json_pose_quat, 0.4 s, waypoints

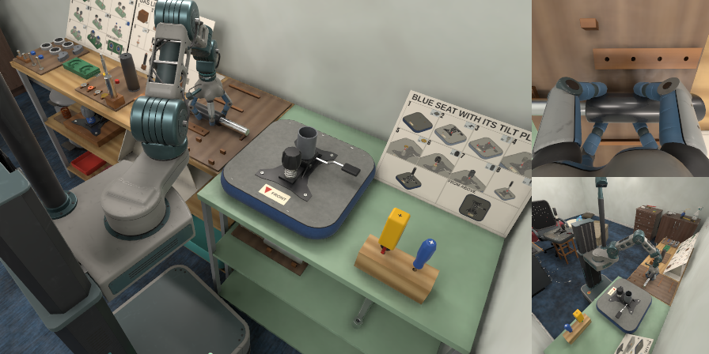R 562 313 36, -1 0 -100, 60 80 0, 67, tips 0 -43 156, 43 0 157, 0 43 157, -43 0 157. Base. Camera -169 -617 921, 52 46 -72, 68 -73 2
{"arm": {"position": [0.562, 0.313, 0.036], "rotation": [0.003, -0.315, -0.949, 0.001], "gripper": 0.067, "thumb": [0.000, -0.043, 0.156], "index": [0.043, 0.000, 0.157], "middle": [0.000, 0.043, 0.157], "ring": [-0.043, 0.000, 0.157]}, "base": [0.000, 0.000, 0.000]}

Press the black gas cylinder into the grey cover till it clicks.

{"arm": {"position": [0.562, 0.312, 0.063], "rotation": [0.002, -0.315, -0.949, 0.002], "gripper": 0.052, "thumb": [0.000, -0.013, 0.144], "index": [-0.003, 0.000, 0.134], "middle": [0.000, -0.003, 0.134], "ring": [0.002, 0.000, 0.134]}}
